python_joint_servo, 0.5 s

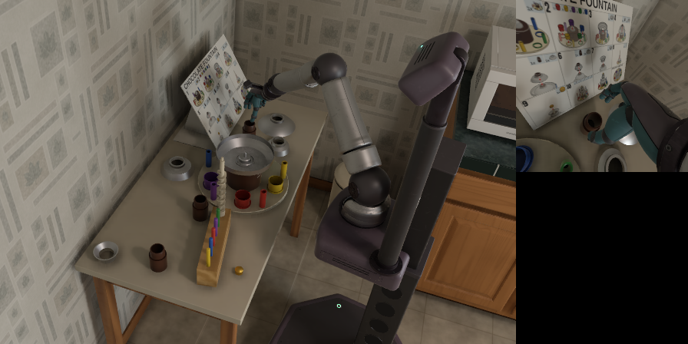R joints 36 52 -1 76 19 13 1, 626 -375 133, 20 17 -97, 64 -77 0, 72, tips 15 3 124, 23 90 125, 6 90 125, -10 40 66, -21 39 60. Torso joints 679. Base. Camera -116 1192 1398, 30 -68 -67, -89 -46 7
arm.servo_j([0.637, 0.912, -0.013, 1.331, 0.331, 0.225, 0.025])
arm.gripper.move(0.072)
arm.move_thumb(0.015, 0.003, 0.124)
arm.move_index(0.023, 0.090, 0.125)
arm.move_middle(0.006, 0.090, 0.125)
arm.move_ring(-0.010, 0.040, 0.066)
arm.move_little(-0.021, 0.039, 0.060)
torso.move(0.679)
base.move(0.000, 0.000, 0.000)

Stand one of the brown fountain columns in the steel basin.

arm.servo_j([0.656, 0.957, 0.011, 1.321, 0.330, 0.186, 0.007])
